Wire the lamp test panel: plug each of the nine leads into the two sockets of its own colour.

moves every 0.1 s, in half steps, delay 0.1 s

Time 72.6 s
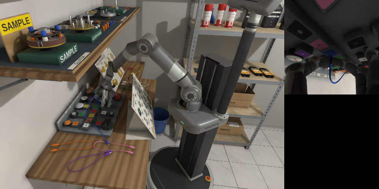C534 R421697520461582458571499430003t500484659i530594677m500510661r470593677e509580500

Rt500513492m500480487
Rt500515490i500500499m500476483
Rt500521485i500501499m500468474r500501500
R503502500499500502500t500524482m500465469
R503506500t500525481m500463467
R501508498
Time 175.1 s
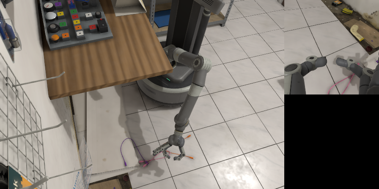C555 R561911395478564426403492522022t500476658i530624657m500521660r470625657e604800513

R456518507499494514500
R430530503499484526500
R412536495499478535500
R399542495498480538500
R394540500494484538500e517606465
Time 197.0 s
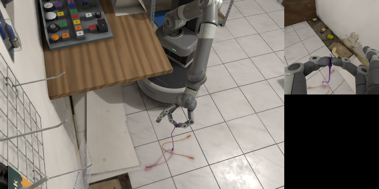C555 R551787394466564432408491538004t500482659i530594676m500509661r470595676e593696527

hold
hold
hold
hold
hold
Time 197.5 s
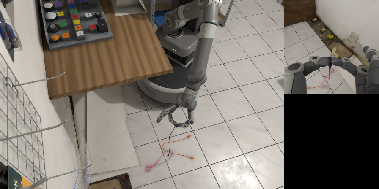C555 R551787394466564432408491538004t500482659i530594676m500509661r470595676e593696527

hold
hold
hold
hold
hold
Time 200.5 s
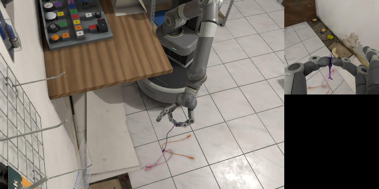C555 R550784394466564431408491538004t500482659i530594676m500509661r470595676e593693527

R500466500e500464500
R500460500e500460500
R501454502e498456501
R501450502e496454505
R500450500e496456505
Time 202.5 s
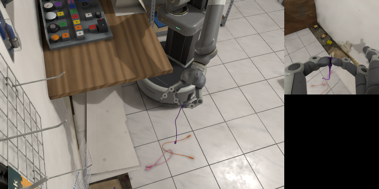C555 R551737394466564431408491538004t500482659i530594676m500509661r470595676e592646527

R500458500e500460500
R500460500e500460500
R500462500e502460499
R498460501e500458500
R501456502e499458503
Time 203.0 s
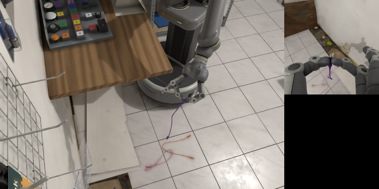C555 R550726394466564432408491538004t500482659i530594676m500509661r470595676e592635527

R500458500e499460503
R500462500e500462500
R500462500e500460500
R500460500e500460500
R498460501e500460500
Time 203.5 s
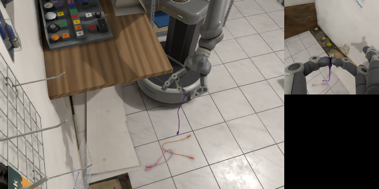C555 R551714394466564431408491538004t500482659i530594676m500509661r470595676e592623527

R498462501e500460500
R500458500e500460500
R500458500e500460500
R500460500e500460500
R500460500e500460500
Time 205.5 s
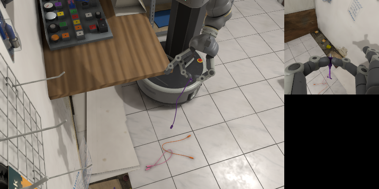C555 R550689394466564432408491538004t500482659i530594676m500509661r470595676e592597527

hold
hold
hold
hold
hold
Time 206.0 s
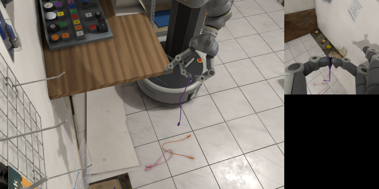C555 R550689394466564432408491538004t500482659i530594676m500509661r470595676e592597527

hold
hold
hold
hold
hold
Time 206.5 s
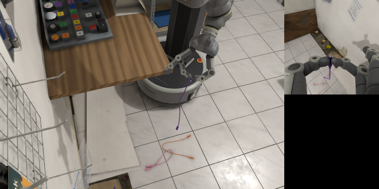C555 R550689394466564432408491538004t500482659i530594676m500509661r470595676e592597527

hold
hold
hold
hold
hold
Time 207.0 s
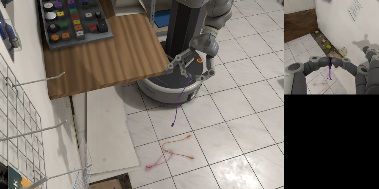C555 R550689394466564432408491538004t500482659i530594676m500509661r470595676e592597527

hold
hold
hold
hold
hold
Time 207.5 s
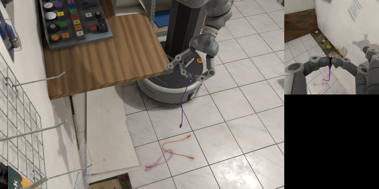C555 R550689394466564432408491538004t500482659i530594676m500509661r470595676e592597527

hold
hold
hold
hold
hold
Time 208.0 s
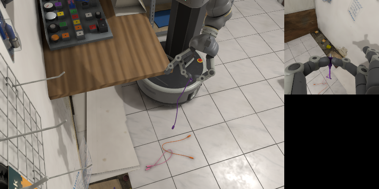C555 R550689394466564432408491538004t500482659i530594676m500509661r470595676e592597527

hold
hold
hold
hold
hold
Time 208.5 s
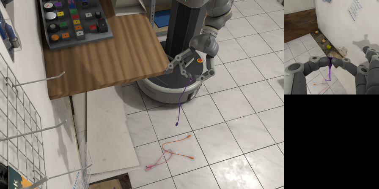C555 R550689394466564432408491538004t500482659i530594676m500509661r470595676e592597527

hold
hold
hold
hold
hold
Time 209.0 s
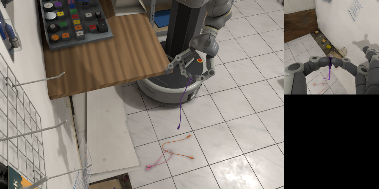C555 R550689394466564432408491538004t500482659i530594676m500509661r470595676e592597527

hold
hold
hold
hold
hold
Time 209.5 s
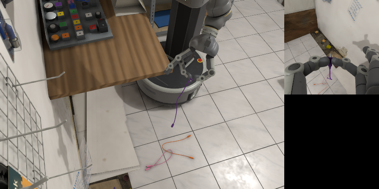C555 R550689394466564432408491538004t500482659i530594676m500509661r470595676e592597527

hold
hold
hold
hold
hold
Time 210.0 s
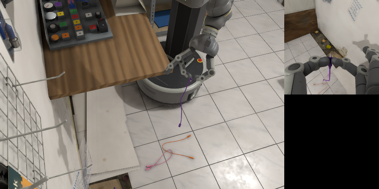C555 R550689394466564432408491538004t500482659i530594676m500509661r470595676e592597527

hold
hold
hold
hold
hold
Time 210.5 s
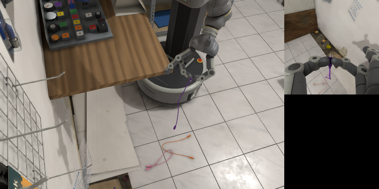C555 R550689394466564432408491538004t500482659i530594676m500509661r470595676e592597527

hold
hold
hold
hold
hold
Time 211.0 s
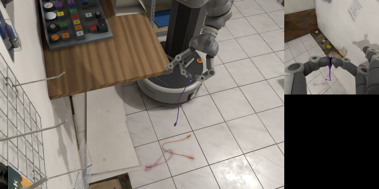C555 R550689394466564432408491538004t500482659i530594676m500509661r470595676e592597527

hold
hold
hold
hold
hold
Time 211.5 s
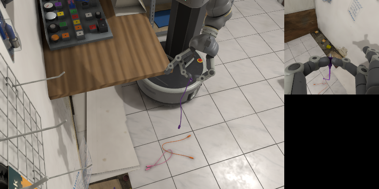C555 R550689394466564432408491538004t500482659i530594676m500509661r470595676e592597527

hold
hold
hold
hold
hold
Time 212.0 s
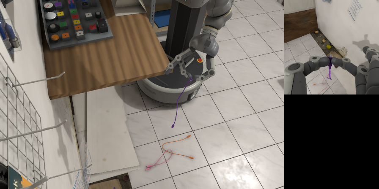C555 R550689394466564432408491538004t500482659i530594676m500509661r470595676e592597527

hold
hold
hold
hold
hold
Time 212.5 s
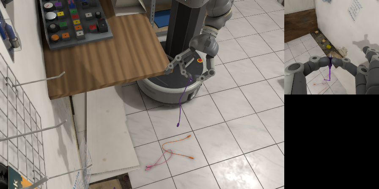C555 R550689394466564432408491538004t500482659i530594676m500509661r470595676e592597527

hold
hold
hold
hold
hold
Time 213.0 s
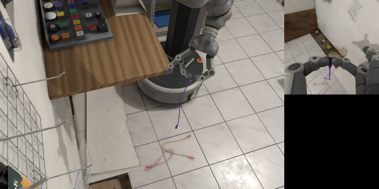C555 R550689394466564432408491538004t500482659i530594676m500509661r470595676e592597527

hold
hold
hold
hold
hold
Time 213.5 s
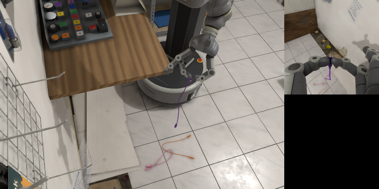C555 R550689394466564432408491538004t500482659i530594676m500509661r470595676e592597527

hold
hold
hold
hold
hold
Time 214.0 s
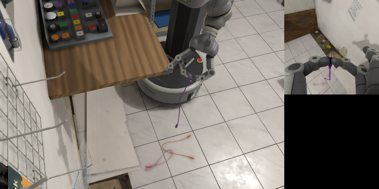C555 R550689394466564432408491538004t500482659i530594676m500509661r470595676e592597527

hold
hold
hold
hold
hold
R475498505506496503500m500485490
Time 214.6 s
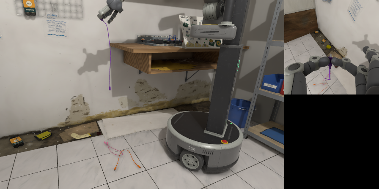C520 R427480570427564524524491597004t500482659i530594676m500509661r470595676e564388548

R502498549510492488500
R501496558514486480500t500510494m500483488
R502496549516480470500t500513492m500480486e478486583
R499494543517476466500t500515491m500478484e478492581
R500496539517472466500t500515491m500481488e476500578
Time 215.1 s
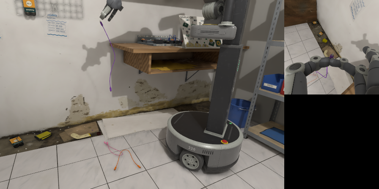C520 R427479583439575524506474596000t500486657i530594676m500503656r470595676e559385567

R500496539515468466500t500517490m500478485
R499496537511464466500m500477484
R499496537506460466500t500517489m500476483
R500498539503458469500t500517489
R501500525499472481500
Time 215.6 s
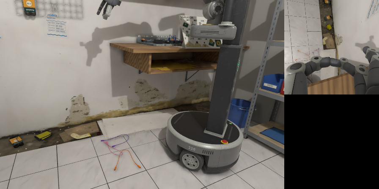C520 R427479593458590514464469588000t500487657i530594676m500504657r470595676e551388585

Rt500515490i500495502m500479485r500494503
Rt500511493i500491503m500484489r500491503
Rt500507495i500491503m500489493r500491503
R499500503t500503497i500491503m500495497r500491503
Rt500499499i500492503m500501500r500492503
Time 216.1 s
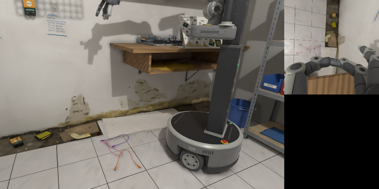C520 R427479594460591512459471587000t500486657i530585679m500504657r470586679e550389587

Rt500498500i500504499m500504502r500503499
R503506497t500498500i500510497m500504502r500510497
R509522490497502503500t500495500i500518493m500508502r500518493
R515540484493502509500t500491501i500522490m500514502r500522490
R522554479488498513500t500490501i500523487m500516501r500523487
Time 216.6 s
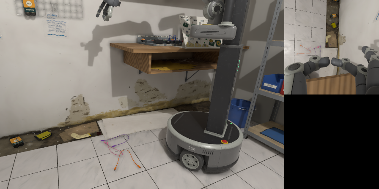C520 R428482592458590510460472587004t500483657i530595676m500510659r470595676e551389587

R527564475485494516500m500511500r500517489
R526576467481492518500t500497500i500516489r500516489
R524590457480498516500i500513490m500501500r500512491
R521594453478508515500
R518592452475518514500r500504496
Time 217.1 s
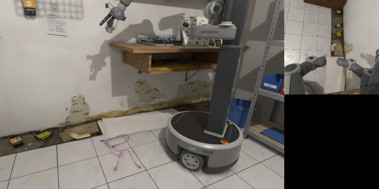C520 R435506581444583494464482591025t500475657i530623659m500523660r470622659e552388592

R518582459479528517500t500501500
R519574461483532517500m500499500
R519562461490532519500r500501499
R518556463495532519500m500499500e484532392
R518550459501530519500e487538394
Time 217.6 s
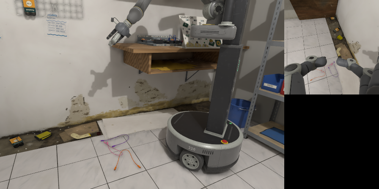C520 R440525570431572500493493599023t500476657i530624657m500522660r470624657e546395572

R520548458506524517500e490542397
R520548462505516513500e489544421
R516544468500508511500e487540454
R509526484e492522479
Re497508493
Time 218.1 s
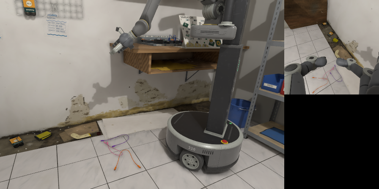C520 R444536562424564511507491599023t500476657i530624657m500522660r470624657e543404556

hold
hold
hold
R500500500500502500500
hold
R497498499
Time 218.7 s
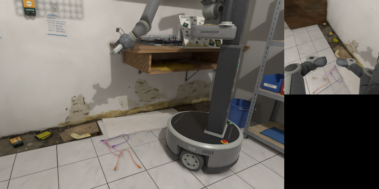C520 R444536562424564512508491599023t500476657i530624657m500522660r470624657e543405555

R498498501
hold
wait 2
R500502500
R500510500e498510505
R500518500e500518506
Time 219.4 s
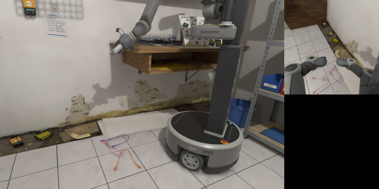C520 R444537562424564512508491599023t500476657i530624657m500522660r470624657e543405555

R501526502e501526502
R500532500e500534500
R500542500e498540501
R500548500e496546500
R500546500e496544500
